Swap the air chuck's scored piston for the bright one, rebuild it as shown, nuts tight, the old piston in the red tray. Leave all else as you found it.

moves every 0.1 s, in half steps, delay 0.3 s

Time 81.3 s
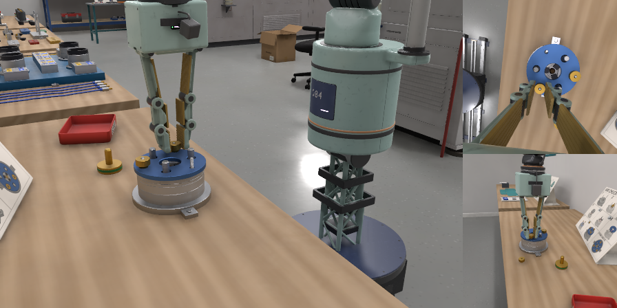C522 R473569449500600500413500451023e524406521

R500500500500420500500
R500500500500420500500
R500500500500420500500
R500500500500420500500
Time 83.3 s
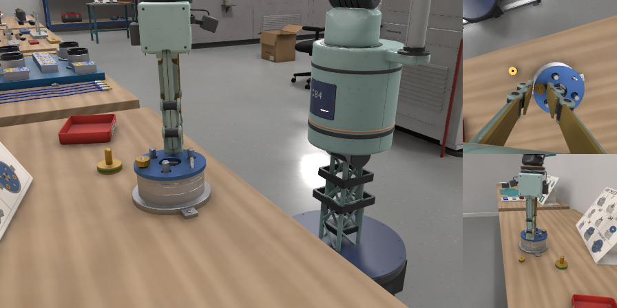C522 R473569449500600500498500400032e524406521

R500500500500580500500
R500500500500580500500
R500500500500578500500
R500500500500580500500
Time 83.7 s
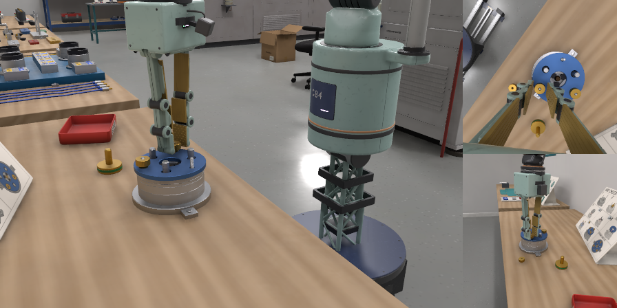C522 R473569449500600500440500420032e524406521

R500500500500580500500
R500500500500580500500
R500500500500580500500
R500500500500580500500
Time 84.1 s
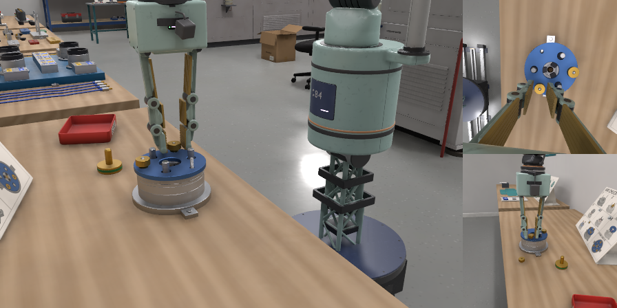C522 R473569449500600500405500469032e524406521

R500500500500580500500
R500500500500580500500
R500500500500578500500
R500500500500578500500
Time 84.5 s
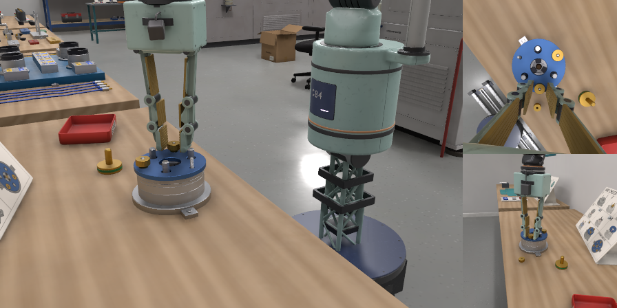C522 R473569449500600500405500531032e524406521

R500500500500580500500
R500500500500580500500
R500500500500580500500
R500500500500578500500
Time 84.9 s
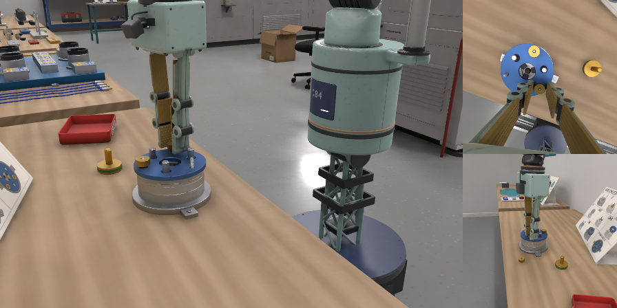C522 R473569449500600500440500580032e524406521

R500500500500578500500
R500500500500580500500
R500500500500580500500
R500500500500580500500
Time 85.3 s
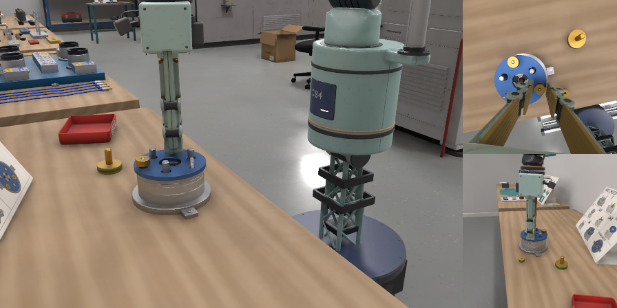C522 R473569449500600500498500600032e524406521

R500500500500580500500
R500500500500580500500
R501500498500580500500
R501500498500580500500
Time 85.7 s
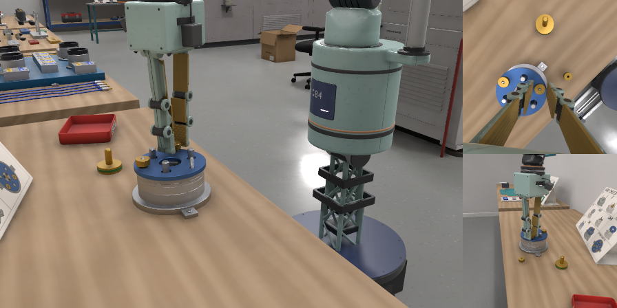C522 R473569449500600500556500583032e524406521

R500500500500578500500
R500500500500580500500
R500500500500564500500
R500500500500532500500
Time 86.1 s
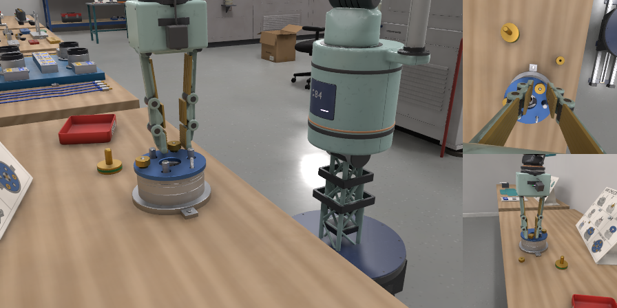C522 R473569449500600500594500534032e524407521

hold
hold
R500500500500498500484
hold
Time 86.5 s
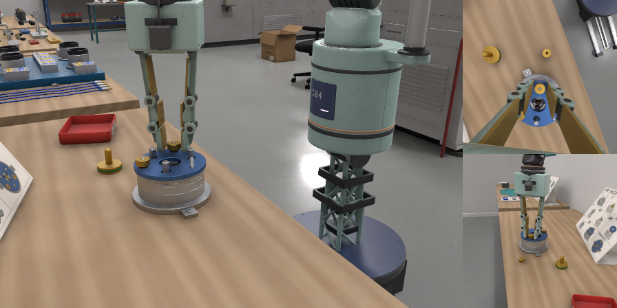C522 R473569449500600500599500490032e524407521

hold
hold
hold
R500500500500500500491
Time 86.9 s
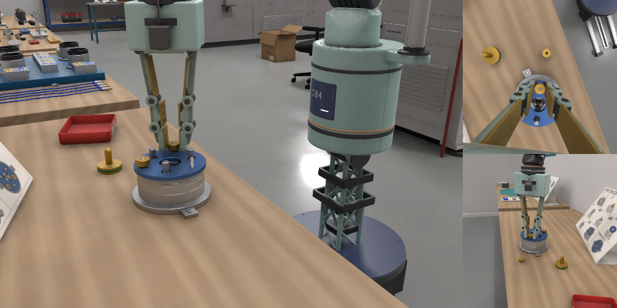C522 R473569449500600500600500490024e524407521

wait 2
R500500500500466500500
R500500500500432500500
R500500500500420500500
R500500500500420500500
R500500500500420500500
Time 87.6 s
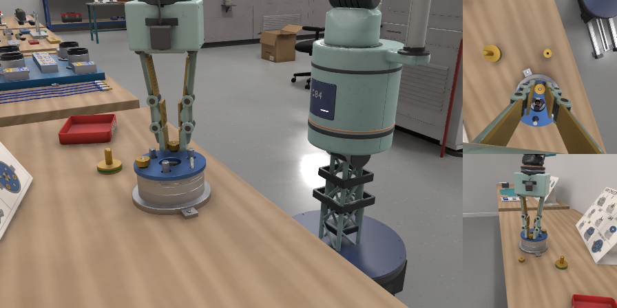C522 R473569449500600500600500501023e524407521

R500500500500420500500
R500500500500420500500
R500500500500420500500
R500500500498420499500
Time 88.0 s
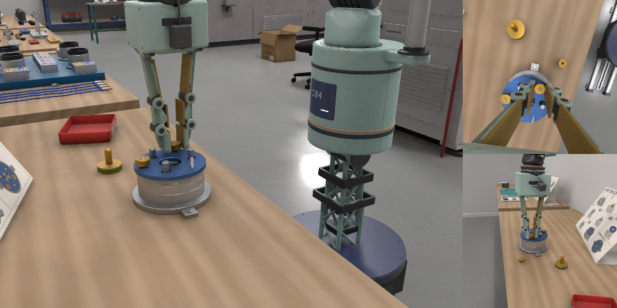C522 R473569449500600500581500559023e524406521

R500500500498420499500
R498500499500420500500
R500500500501420503500
R500500500499420502500
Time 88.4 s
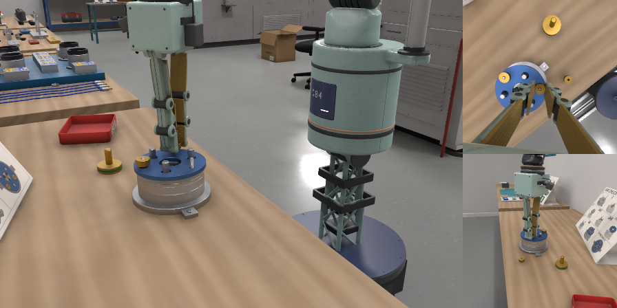C522 R473569449500600500539500592023e524406521

R500500500500420500500
R498500499501420498500
R498500499500420500500
R500500500499420502500
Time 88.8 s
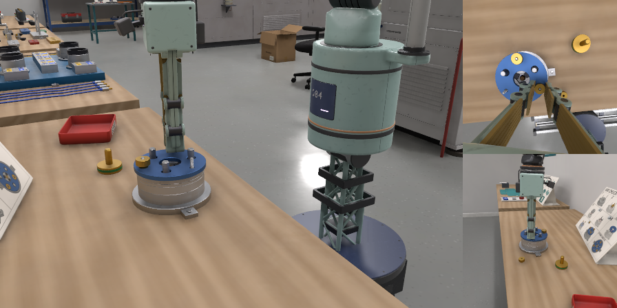C522 R473569449499600500471500596023e525406521

R500500500499422502500
R500500500500420500500
R498500499500420500500
R498500499500420500500
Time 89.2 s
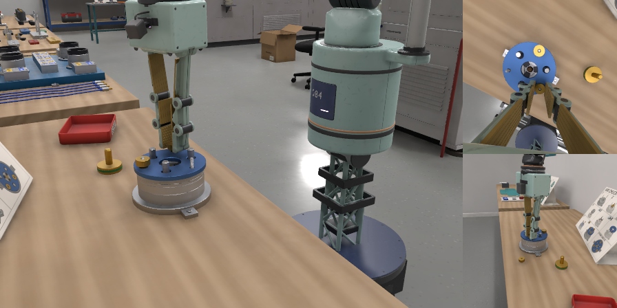C522 R473569449500600500421500561023e524406521

R500500500500420500500
R500500500500420500500
R500500500500420500500
R500500500500420500500
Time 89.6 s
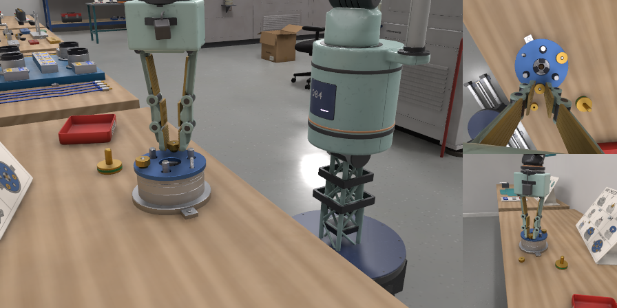C522 R473569449500600500401500511023e524406521

R500500500500420500500
R500500500500420500500
R500500500500420500500
R500500500500420500500
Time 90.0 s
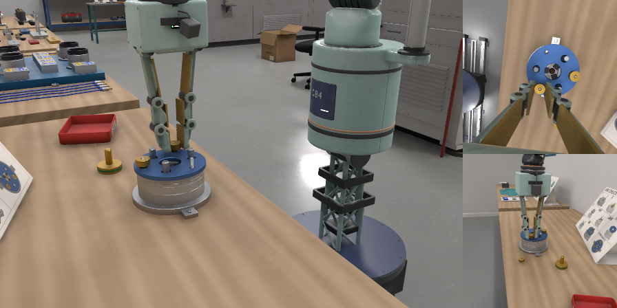C522 R473569449500600500417500445023e524406521

R500500500500420500500
R500500500500420500500
R500500500500420500500
R500500500500422500500
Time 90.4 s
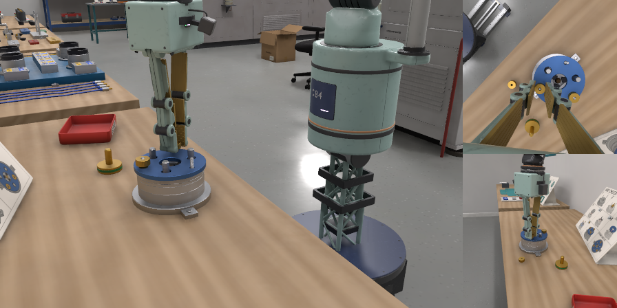C522 R473569449500600500464500407023e524406521

R500500500500432500510
R500500500500462500509
R500500500500488500500
hold
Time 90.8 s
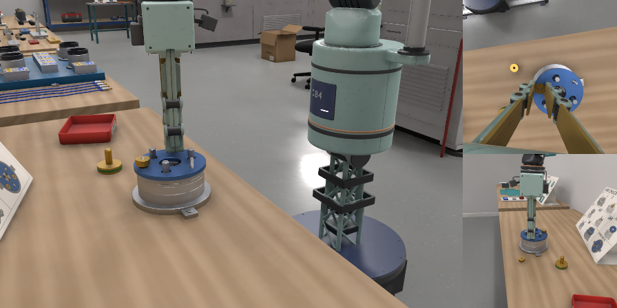C522 R473569449500600500525500403023e524406521

R500500500500512500500
R500500500500542500500
R500500500500570500500
R500500500500580500500
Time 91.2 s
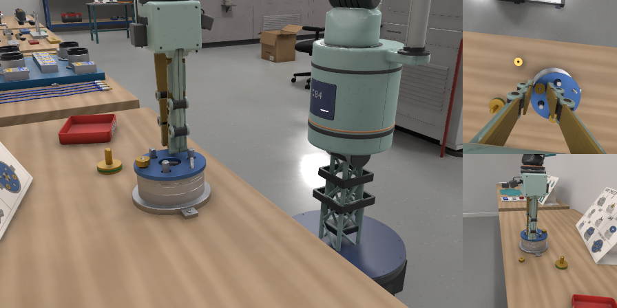C522 R473569449500600500542500409033e524406521

R500500500500582500500
R500500500500582500500
R500500500500580500500
R500500500500578500500
